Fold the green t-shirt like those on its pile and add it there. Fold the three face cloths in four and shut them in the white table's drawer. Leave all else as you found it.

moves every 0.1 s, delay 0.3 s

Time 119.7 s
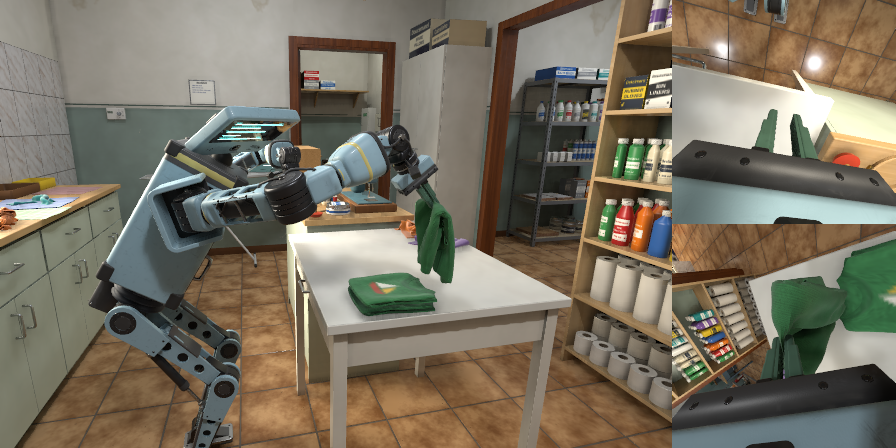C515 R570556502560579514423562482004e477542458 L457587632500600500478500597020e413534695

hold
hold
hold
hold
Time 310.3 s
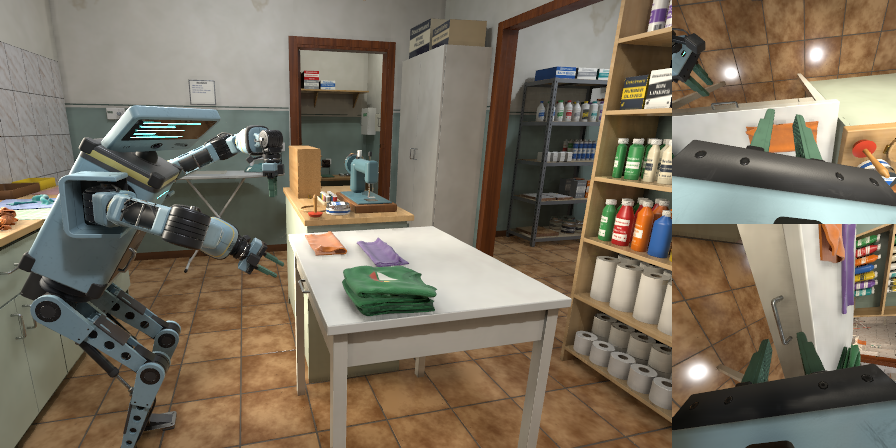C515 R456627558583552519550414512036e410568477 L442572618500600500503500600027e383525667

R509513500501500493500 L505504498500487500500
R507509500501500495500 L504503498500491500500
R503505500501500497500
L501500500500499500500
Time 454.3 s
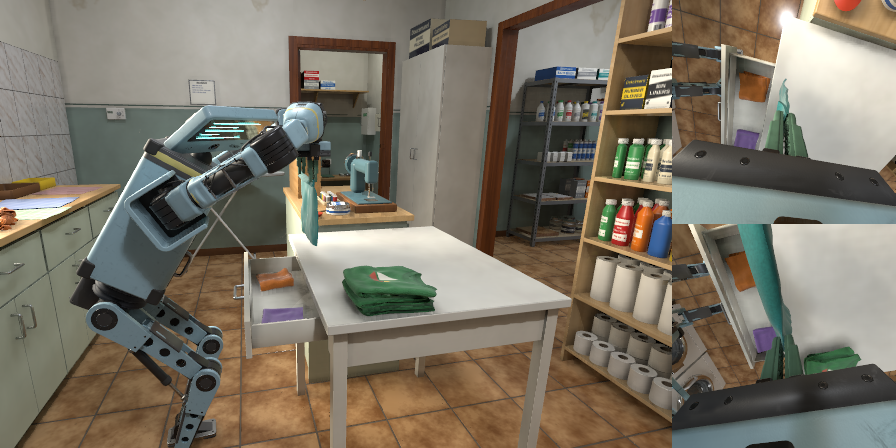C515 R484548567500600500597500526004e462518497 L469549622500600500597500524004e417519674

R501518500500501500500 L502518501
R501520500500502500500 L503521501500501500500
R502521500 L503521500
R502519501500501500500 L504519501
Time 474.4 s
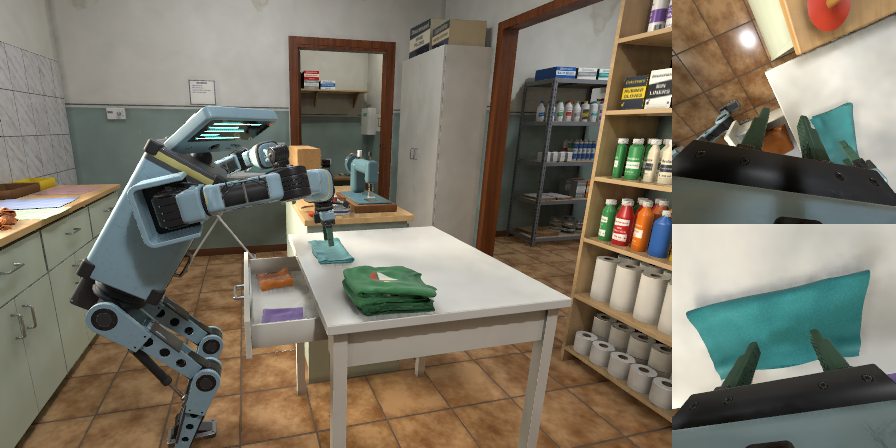C515 R497612598513599503523500403070e471545523 L452586651517599504592486462040e390542705

R501511501
R500509500501500500500
R500507500
hold
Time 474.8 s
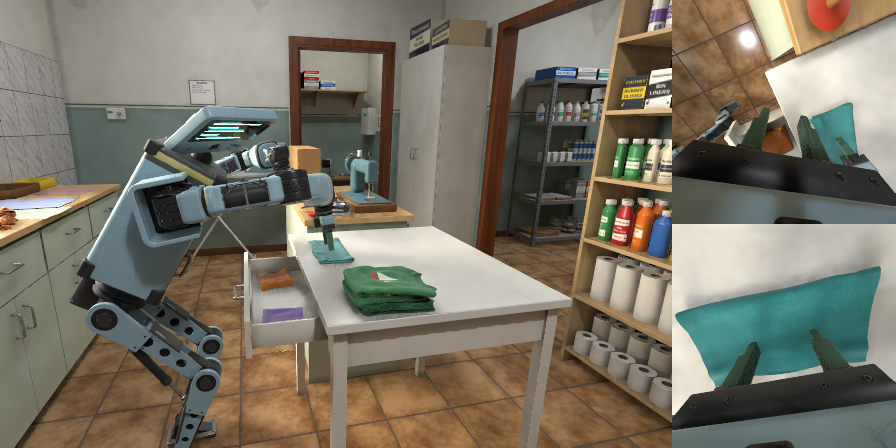C515 R498617598514599503523500403070e471548524 L452586651516599504592486462040e390542705

hold
hold
R501501500
R501502500
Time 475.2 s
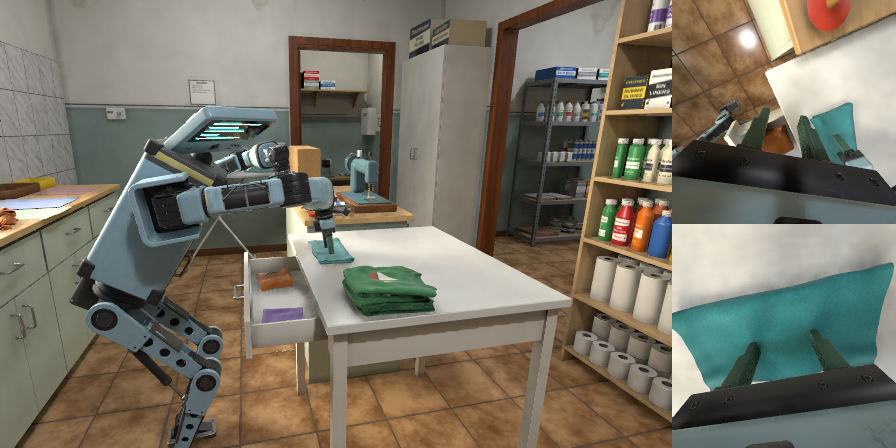C515 R497619598514599504523500403070e472549523 L452586651517599504592486462040e390542705

R500503500
hold
R500503500
hold
R500503500
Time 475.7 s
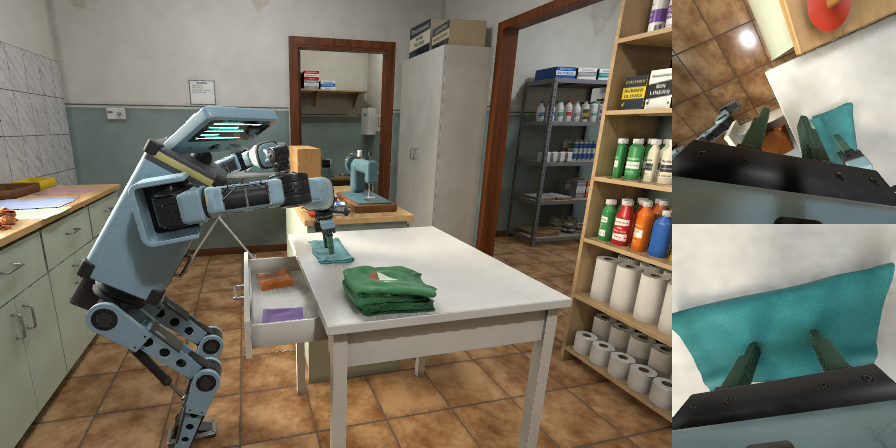C515 R498620598514599504523500403070e472549523 L452586651517599504592486462040e390542705

hold
R501504500
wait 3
R500503500500500500497
R500504500
R500504500500500500497
hold
R500504500500500500497
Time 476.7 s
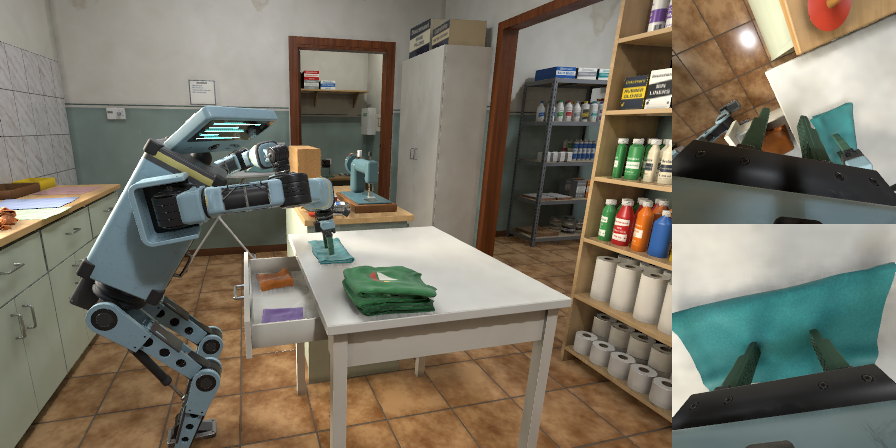C515 R498620598514599504523500403067e472549524 L452586651517599504592486462040e390542705

hold
R500504500500500500497
hold
R500504500500500500497
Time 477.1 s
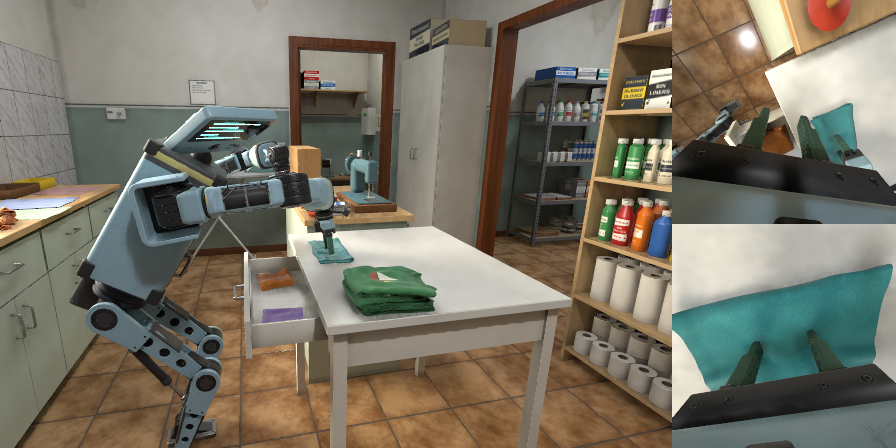C515 R498620598514599504523500403063e472549524 L452586651517599504592486462040e390542705

hold
R500504500500500501497
hold
R500503500500500500497
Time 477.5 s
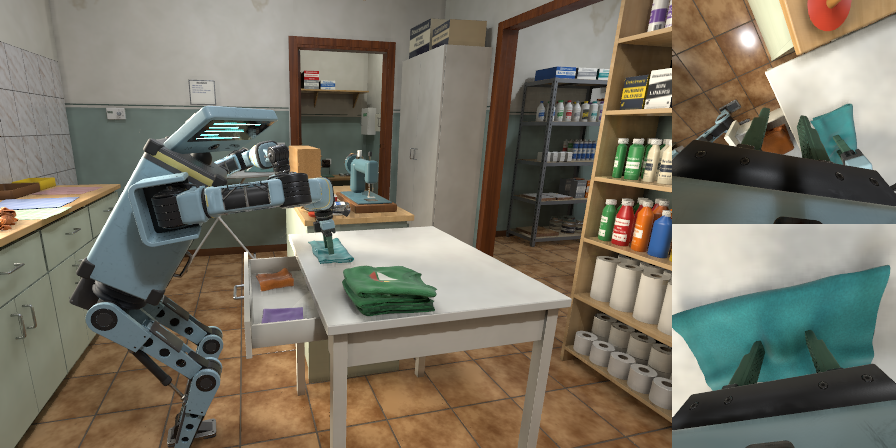C515 R498620598514599504523500403058e472549524 L452586651517599504592486462040e390542705

R500504500
R500504500500500500497
hold
R500504499500500501497
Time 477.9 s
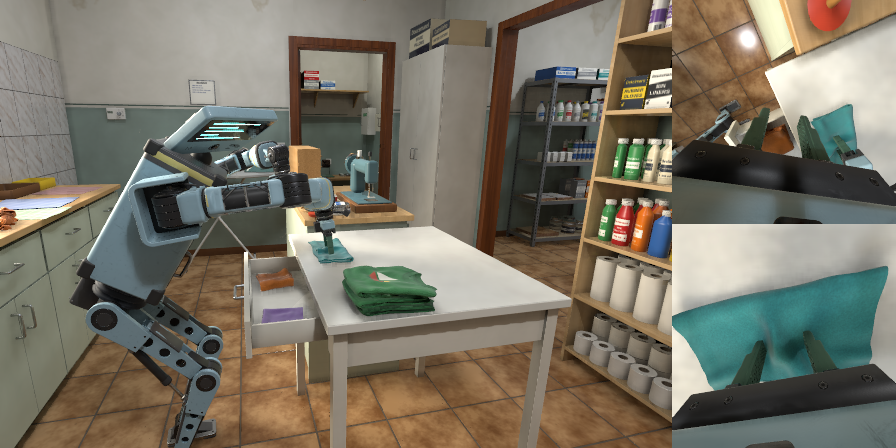C515 R498620598514599504523500403052e472549524 L452586651517599504592486462040e390542705

hold
R500504500499500500497
hold
R500504500500500500497
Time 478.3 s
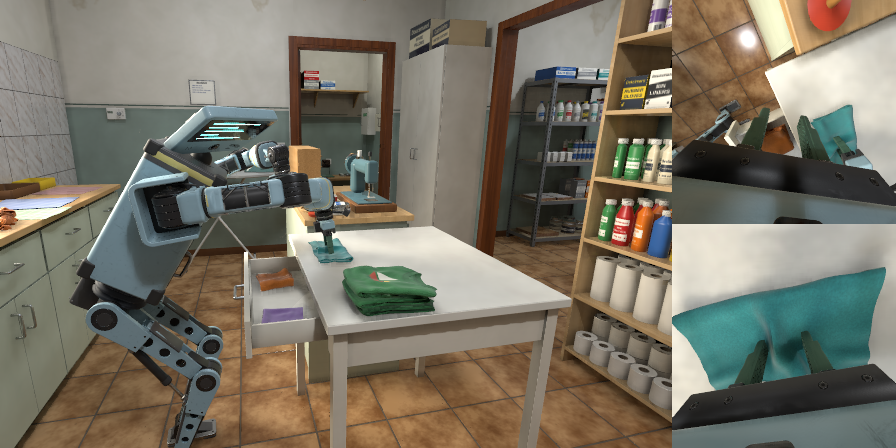C515 R498620598514599504523501403047e472549523 L452586651517599504592486462040e390542705

hold
R500504499500500501497
hold
R500505499500500500497
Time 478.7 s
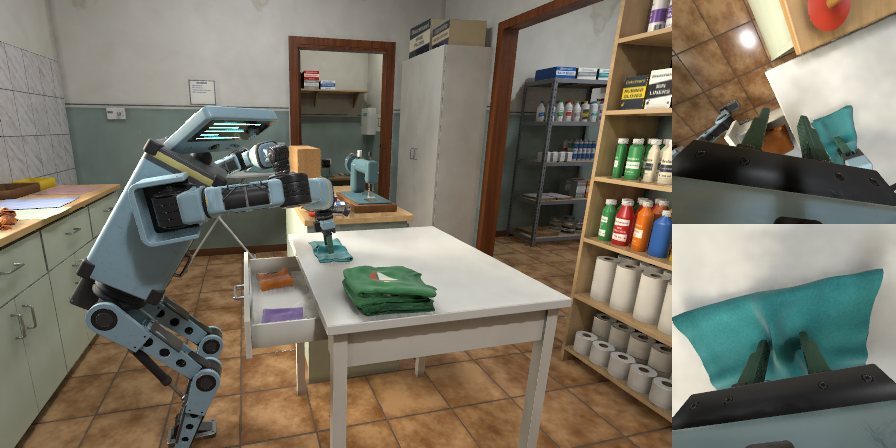C515 R498620599514599503523500403042e472549524 L452586651517599504592486462040e390542705

hold
R499504499500500500497
hold
R500504500499500501497
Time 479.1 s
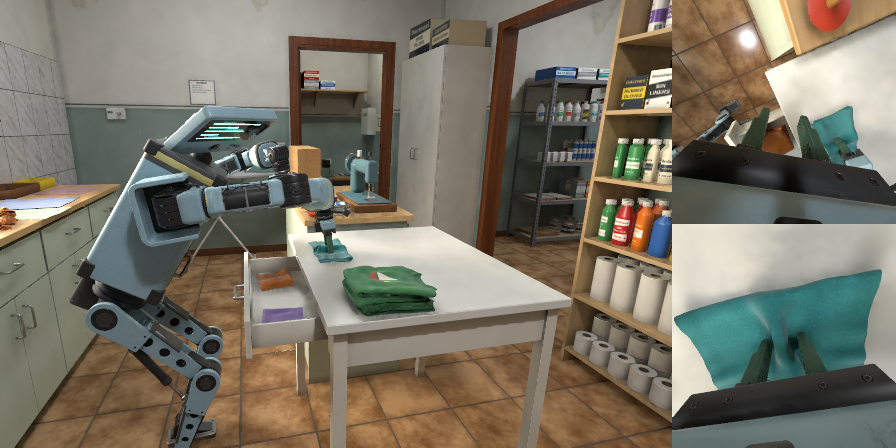C515 R498620598514599504523500403037e472549524 L452586651517599504592486462040e390542705

hold
R499504500500500500497
hold
R500505499500500500497
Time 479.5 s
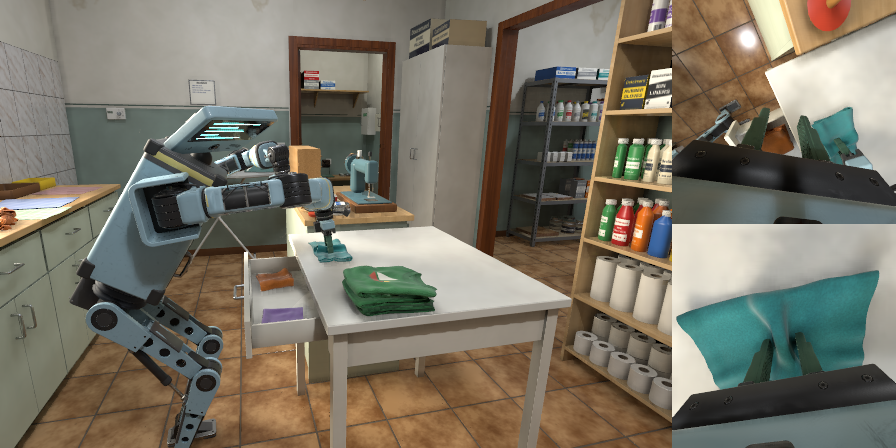C515 R498620598514599503523500403032e471549524 L452586651517599504592486462040e390542705

hold
R500504499500500501497
hold
R500504500500500500497
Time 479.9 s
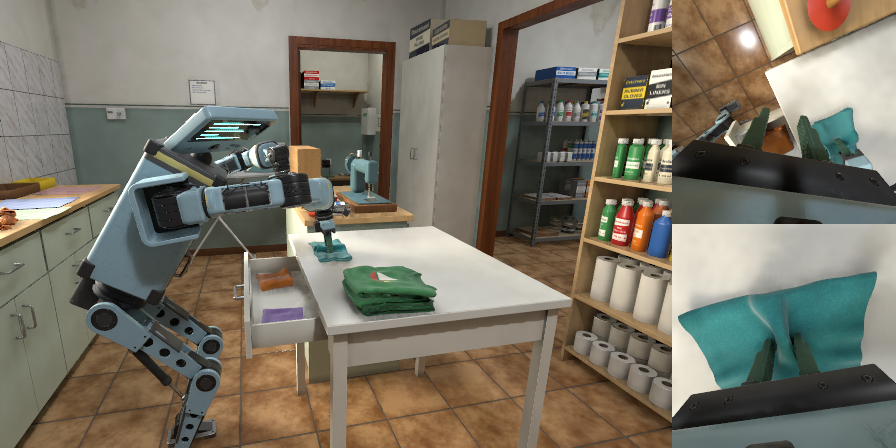C515 R498620598514599504523500403027e472549524 L452586651517599504592486462040e390542705

hold
R499504500499500500497
hold
R500505499500500501497
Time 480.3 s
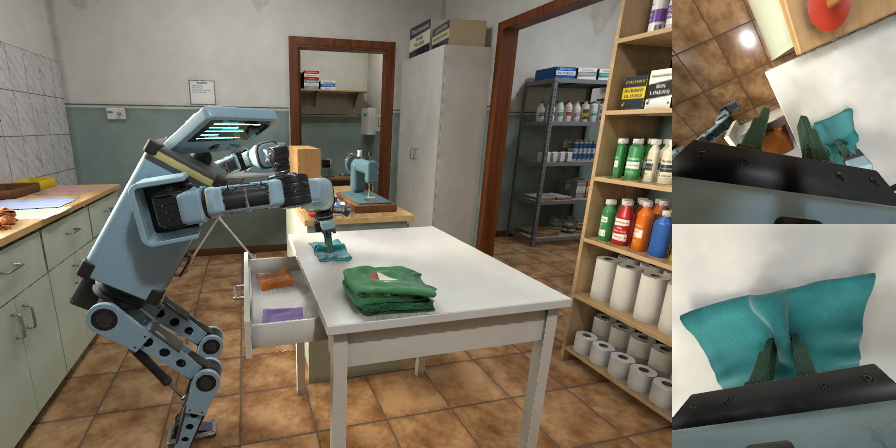C515 R498620598514599504523501403023e472549523 L452586651517599504592486462040e390542705

hold
R500504499500500500497
hold
R500504500500500501497
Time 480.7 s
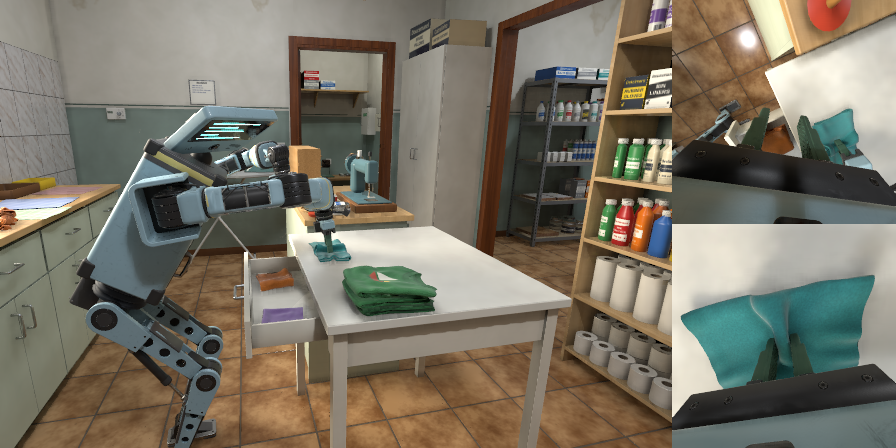C515 R498620598514599504523500403019e472550524 L452586651517599504592486462040e390542705

hold
hold
hold
hold
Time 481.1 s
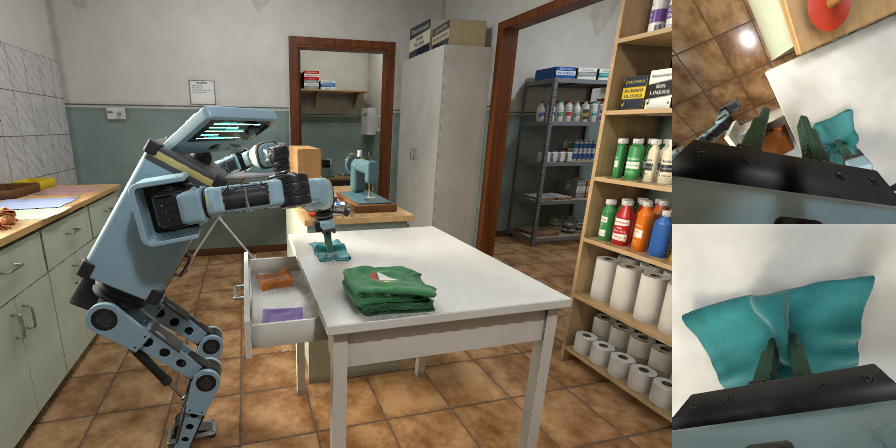C515 R498620599514599504523501403016e472550523 L452586651517599504592486462040e390542705

hold
R500505499
hold
R500504499499500500500
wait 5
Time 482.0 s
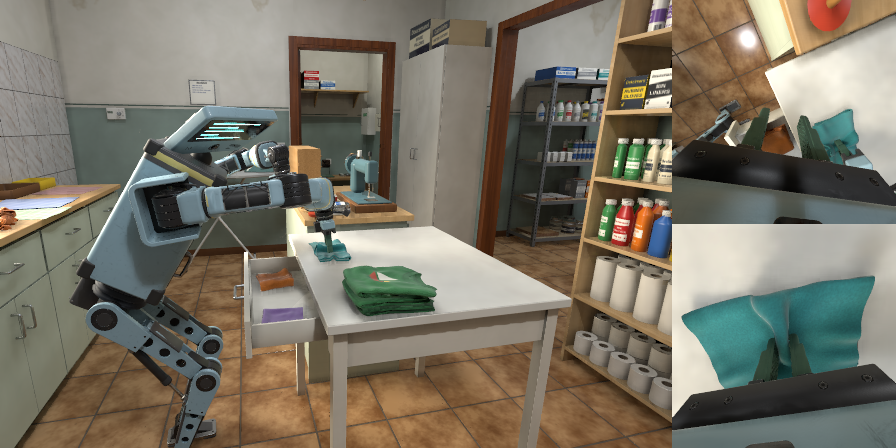C515 R498620599514599503523500403016e472550524 L452586651517599504592486462040e390542705

hold
hold
hold
R500505499
hold
hold
R500504499
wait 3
R500498500500500500494
R499494500
R499488499500500500494
R499481499500500500495
R499477500
R499477500500500500496
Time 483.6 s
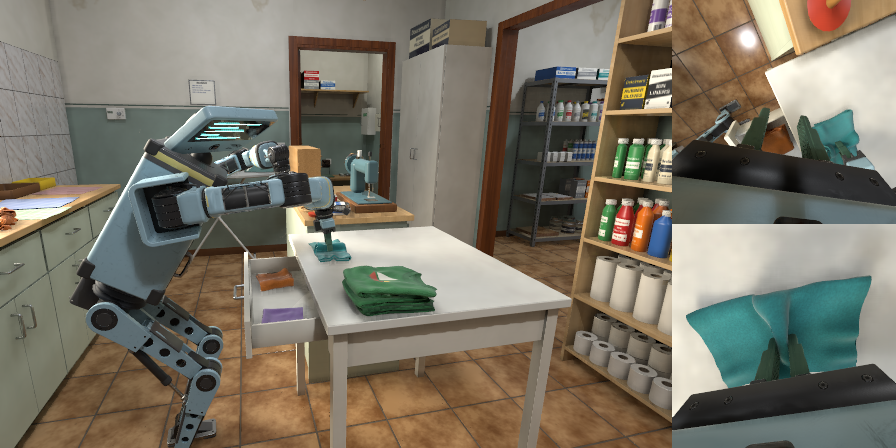C515 R498617598514599503523500403013e471548523 L452586651516599504592486462040e390542705

R500478500
R500477500e497485499
R499478499
R499478499
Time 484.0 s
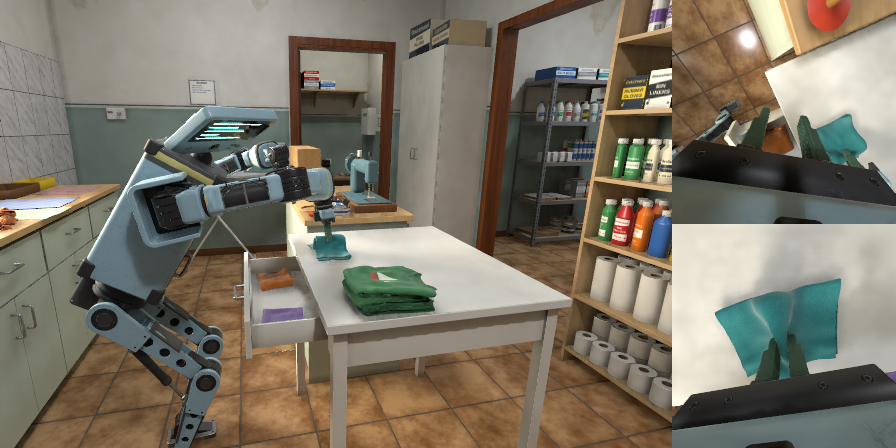C515 R497607598514599503523500403012e471544522 L452586651517599504592486462040e390542705

R499479499
R499478499
R498478498
R498479497
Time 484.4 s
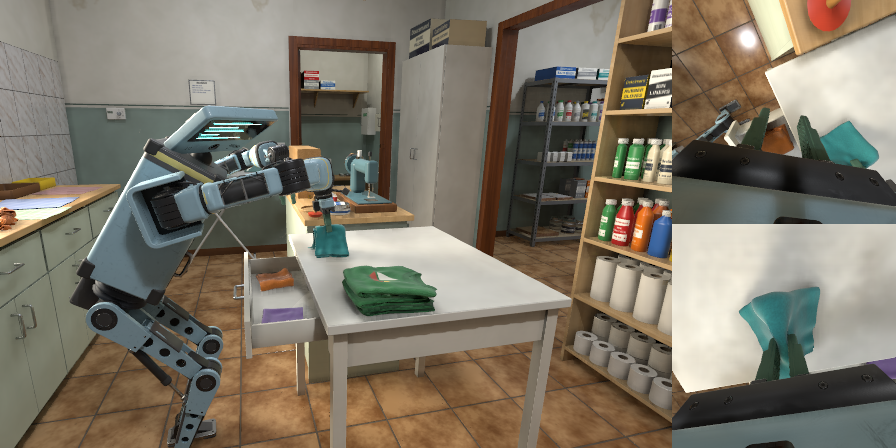C515 R497597598514599503523500403012e470538522 L452586651516599504592486462040e390542705

R497483497
R498488498
R499494499
R500498500
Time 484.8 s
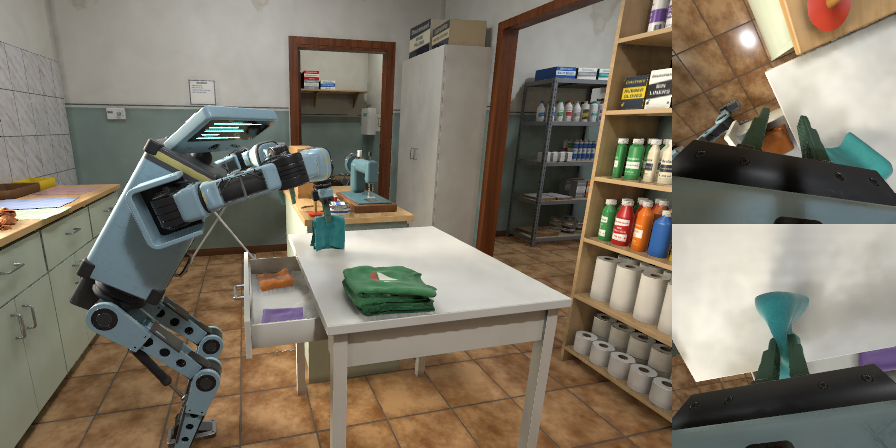C515 R496588597514599503523500403012e469534520 L452586651517599504592486462040e390542705

R500500500
hold
hold
hold
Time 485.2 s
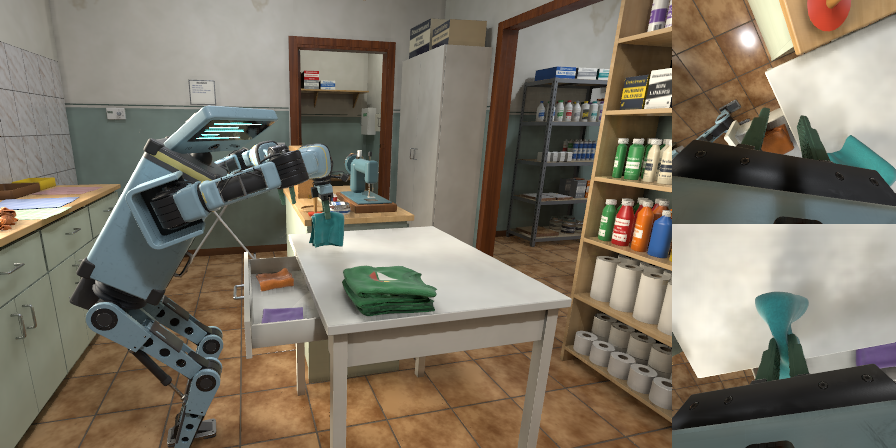C515 R496587597514599503523500403012e469533520 L452586651516599504592486462040e390542705

hold
hold
hold
hold
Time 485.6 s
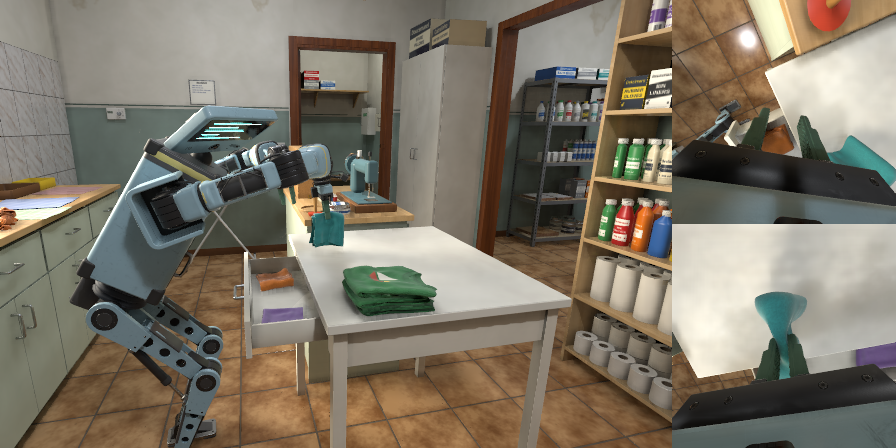C515 R496587597514599503523500403012e469533520 L452586651516599504592486462040e390542705

hold
hold
hold
hold
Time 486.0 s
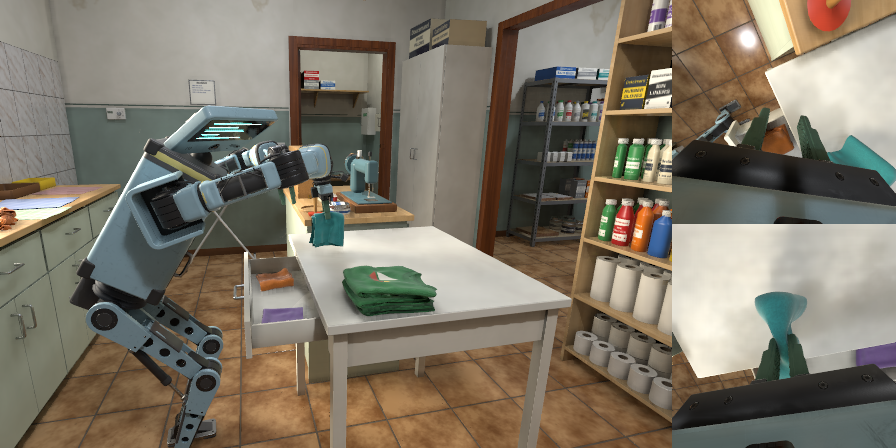C515 R496587597514599503523500403012e469533520 L452586651517599504592486462040e390542705

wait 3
B499500500
B492500500
B480500499
B467501499
B455501499
B446501499
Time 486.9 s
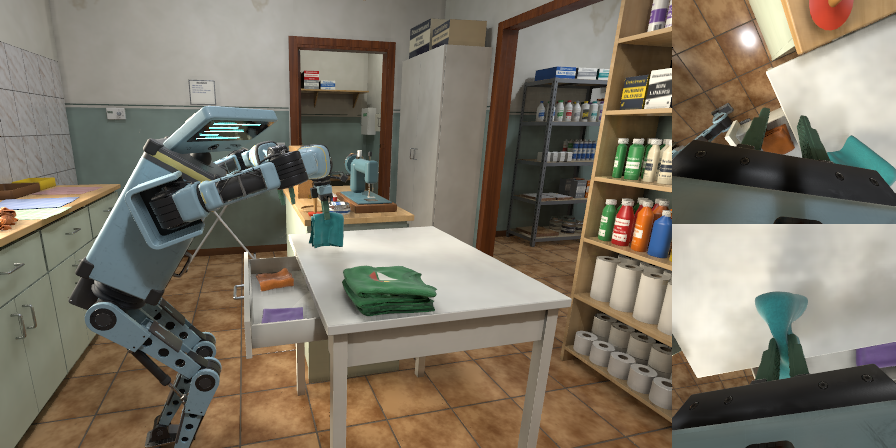C515 R493587596513599503522500403012e465533519 L450586651516599504592487462040e387542704

B441502498
B439502498
B440502498
B443501498
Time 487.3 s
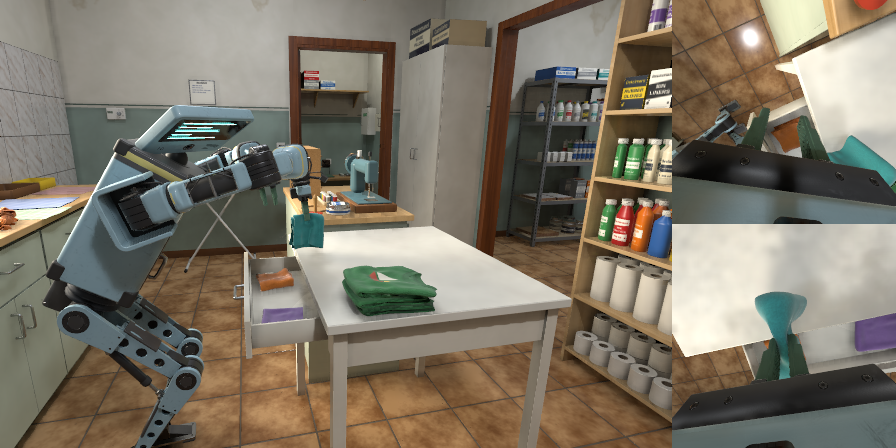C515 R470587590514599503522500402012e443533514 L427586645516599504591486462040e365542699

B450501499
B460501499
B472501499
B485500499
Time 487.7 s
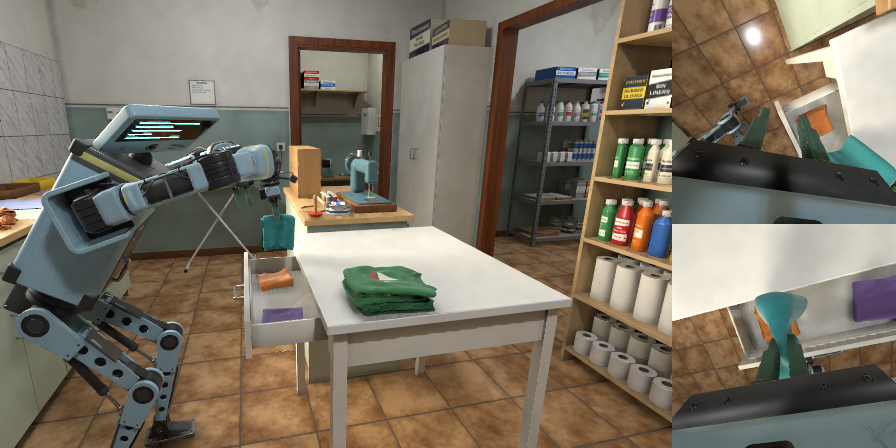C515 R445586583514599503522500402012e418533507 L402585639517598504591486461040e341542693

hold
hold
hold
hold
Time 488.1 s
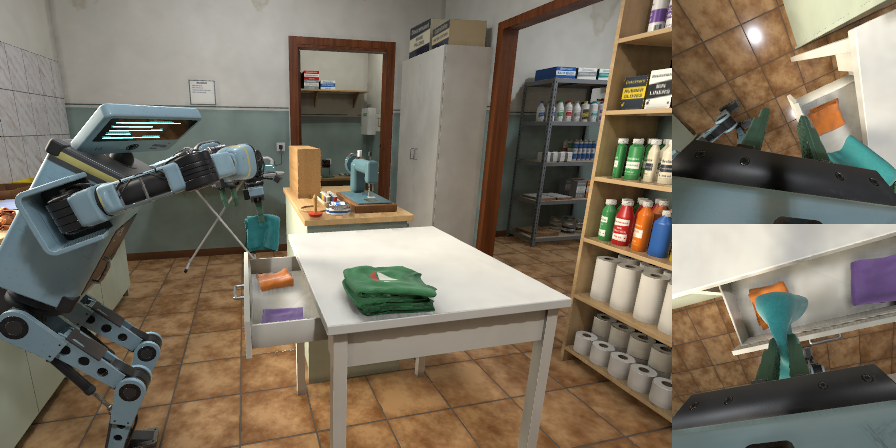C515 R437587581514599503521500402012e410533505 L394586637517598504591486461040e333542691

hold
hold
hold
hold
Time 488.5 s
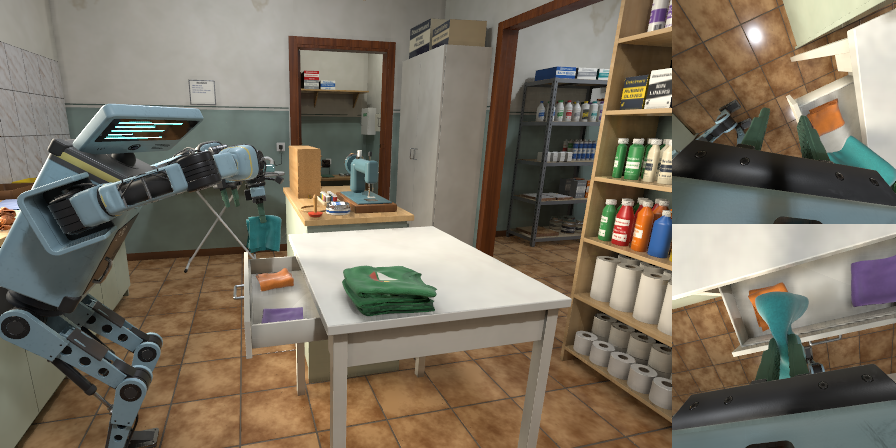C515 R438587581514599503521500402012e410533505 L395586637517599504591486461040e334542691

hold
hold
hold
hold
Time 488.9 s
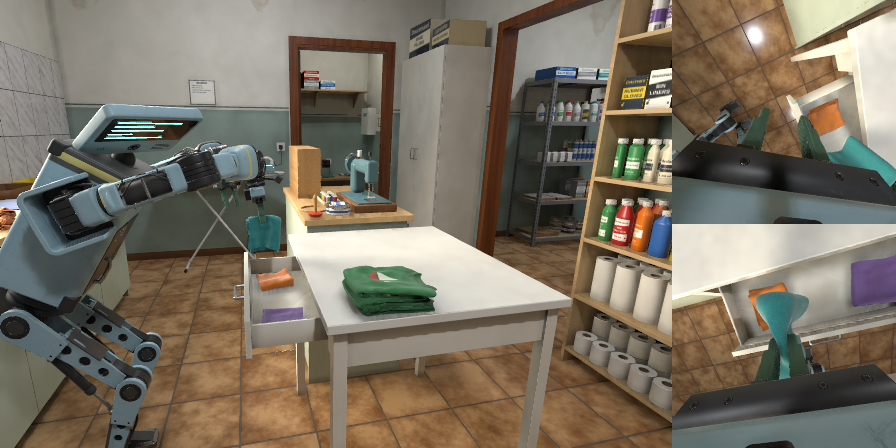C515 R438587581514599503521500402012e410533505 L395586637517599504591486461040e334542691

hold
R500500499
R503502494498500500500
R507503487496500499500
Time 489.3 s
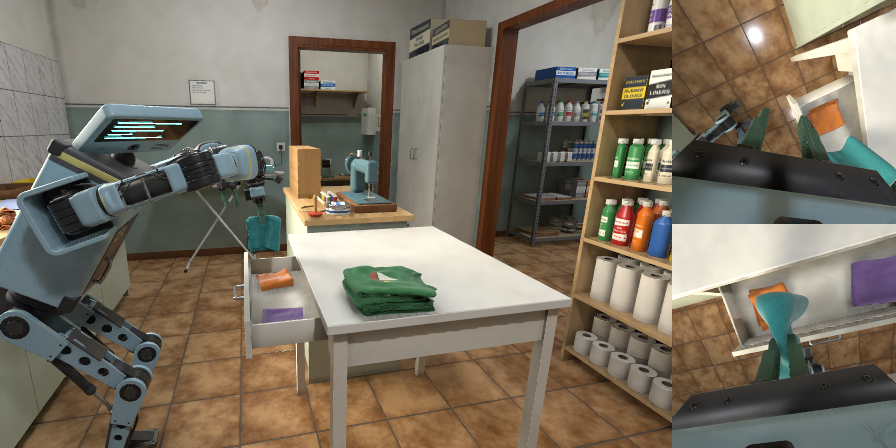C515 R438587581514599503521500402012e410533505 L395586637517599504591486461040e334542691

R511506479494500499500
R513509473492499498500
R514511471491499498500
R514511472492500498500e501500491
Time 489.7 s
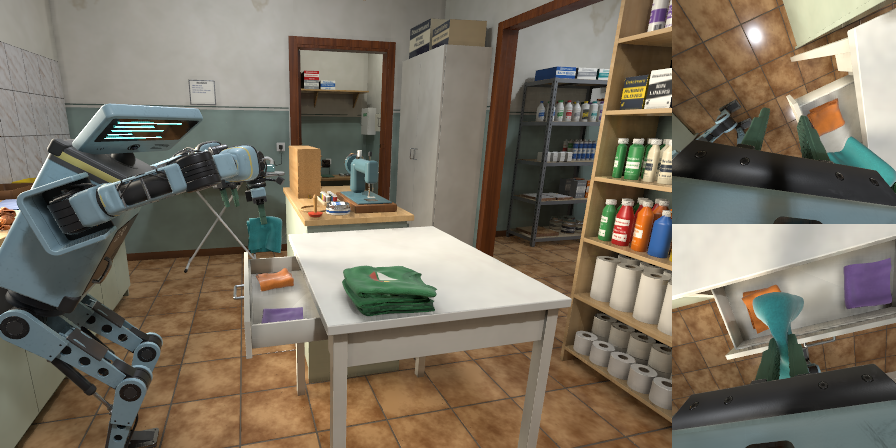C515 R441588576515599498521495402012e410534503 L395586637517599504591486461040e334542691

R513511472491500498500e500499491
R513511473491499498500e501502493
R512514473491500498500e501503493
R512515473491500498500
